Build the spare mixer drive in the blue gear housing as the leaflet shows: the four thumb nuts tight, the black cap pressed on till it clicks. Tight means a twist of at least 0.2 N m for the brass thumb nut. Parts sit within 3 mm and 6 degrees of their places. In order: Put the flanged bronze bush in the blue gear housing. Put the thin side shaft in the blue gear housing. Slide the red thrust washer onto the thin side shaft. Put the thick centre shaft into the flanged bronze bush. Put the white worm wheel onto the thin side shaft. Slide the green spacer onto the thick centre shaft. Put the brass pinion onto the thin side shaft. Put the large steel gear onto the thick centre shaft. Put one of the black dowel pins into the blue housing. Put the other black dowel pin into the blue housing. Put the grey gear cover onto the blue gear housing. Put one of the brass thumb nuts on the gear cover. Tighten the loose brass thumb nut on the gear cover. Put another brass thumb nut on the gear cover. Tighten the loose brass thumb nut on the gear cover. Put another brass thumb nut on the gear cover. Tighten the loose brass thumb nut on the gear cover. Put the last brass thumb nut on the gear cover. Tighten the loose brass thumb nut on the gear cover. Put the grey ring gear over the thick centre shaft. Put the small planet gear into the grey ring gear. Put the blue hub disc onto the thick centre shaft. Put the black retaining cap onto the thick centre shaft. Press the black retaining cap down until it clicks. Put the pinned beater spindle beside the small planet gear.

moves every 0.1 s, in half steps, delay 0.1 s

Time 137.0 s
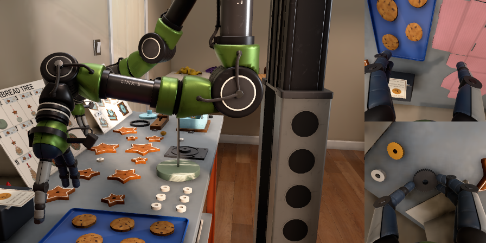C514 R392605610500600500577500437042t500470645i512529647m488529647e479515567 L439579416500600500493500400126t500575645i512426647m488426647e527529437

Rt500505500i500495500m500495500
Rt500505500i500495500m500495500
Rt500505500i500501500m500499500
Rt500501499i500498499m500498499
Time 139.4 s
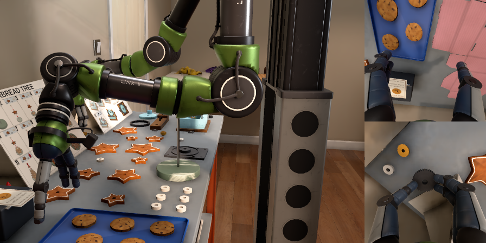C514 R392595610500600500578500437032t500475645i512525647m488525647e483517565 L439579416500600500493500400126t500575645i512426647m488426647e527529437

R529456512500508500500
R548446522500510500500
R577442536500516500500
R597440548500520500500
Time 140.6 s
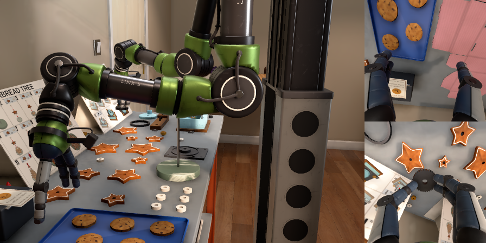C514 R438576633500600500547500412032t500475645i512525647m488525647e509527560 L440579416500600500493500400126t500575645i512426647m488426647e527529437

R644482571502542499500
R644484571502542499500
R644488571500542497500
R644490571500540497500
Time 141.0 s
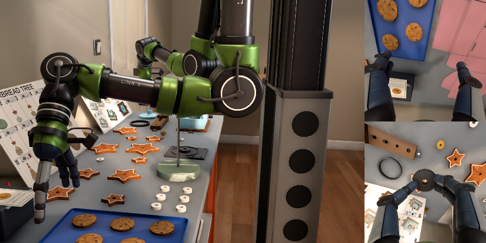C514 R461573645499600500526500403032t500475645i512525647m488525647e516528558 L440579416500600500493500400126t500575645i512426647m488426647e527529437

R644492571502538499500
R645494572502536499500
R647498571502536499500
R644502571502532499500
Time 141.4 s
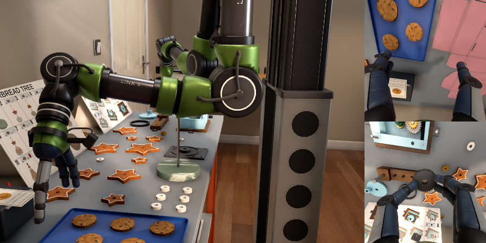C514 R484572657500600500505500400032t500475645i512525647m488525647e518528560 L439579416500600500493500400126t500575645i512426647m488426647e527529437

R637506566502528499500
R625512561502524499500
R602520549502518499500
R577526536500512500500
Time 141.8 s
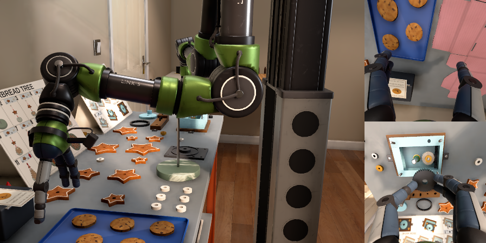C514 R503574666500600500490500400032t500475645i512525647m488525647e520527565 L440579416500600500493500400126t500575645i512426647m488426647e527529437

R547528520500508500500
R524526509
R508520501
R504512499
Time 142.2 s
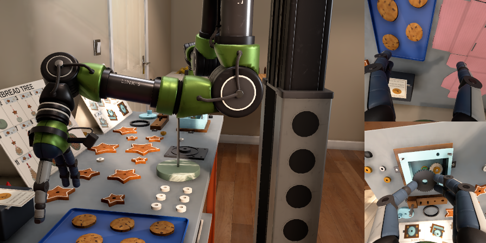C514 R513579671499600500484499401032t500475645i512525647m488525647e521526568 L440578416500600500493500400126t500575645i512426647m488426647e527529437

hold
hold
hold
hold
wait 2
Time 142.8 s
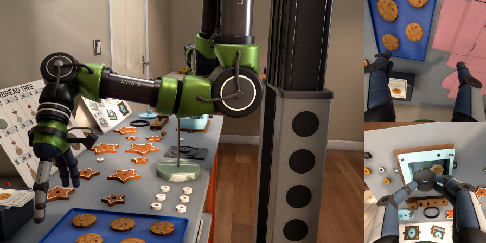C514 R513580671500600500484500401032t500475645i512525647m488525647e521526568 L439578416500600500493500400126t500575645i512426647m488426647e527529437

hold
R502500499
R502502499
R502504499
R502504499
R502504499
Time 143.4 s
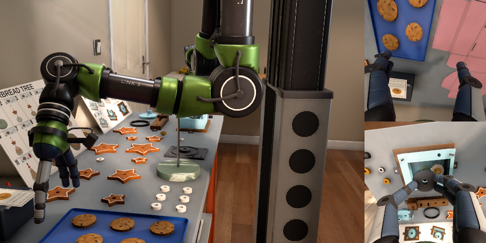C514 R513581672500600500484500401032t500475645i512525647m488525647e521526568 L439578416500600500493500400126t500575645i512426647m488426647e527529437

R503504497
hold
R502502496
hold
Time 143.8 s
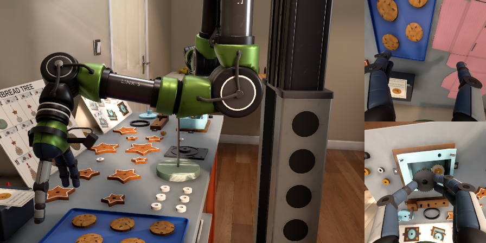C514 R513582672500600500484500401032t500475645i512525647m488525647e521526568 L439578416500600500493500400126t500575645i512426647m488426647e527529437

hold
hold
R502502499
R502510499
R502518499
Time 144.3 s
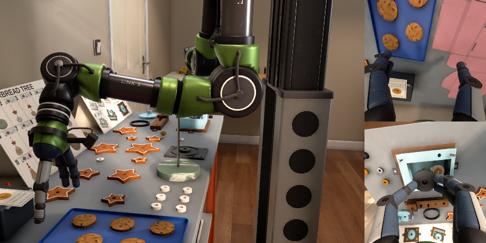C514 R513583671500600500484500401032t500475645i512525647m488525647e521526568 L439578416500600500493500400126t500575645i512426647m488426647e527529437

R503524497
R503530497
R503536497
R502532499
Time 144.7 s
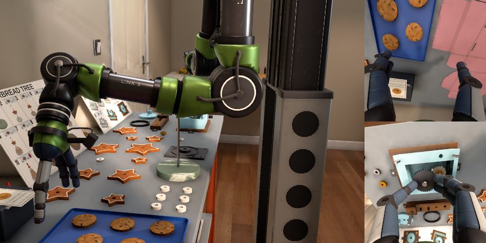C514 R513587671500600500484500401032t500475645i512525647m488525647e521526568 L439578416500600500493500400126t500575645i512426647m488426647e527529437

R502528499
R502520499
R502514499502500499500
hold
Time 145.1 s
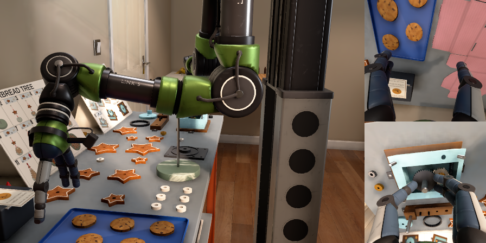C514 R513592672500600500484500401032t500475645i512525647m488525647e521526569 L439578416500600500493500400126t500575645i512426647m488426647e527529437

hold
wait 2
Rt500506498i500495499m500495499
R503498497t500501499i500499499m500499499
Rt500496500i500503500m500503500
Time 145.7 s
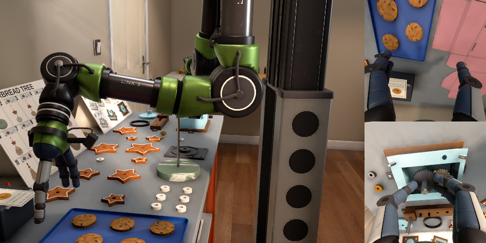C514 R513593672500600500484500401032t500475645i512525647m488525647e521526569 L439578416500600500493500400126t500575645i512426647m488426647e527529437

Rt500495500i500504500m500504500
hold
Rm500503500
R502496499
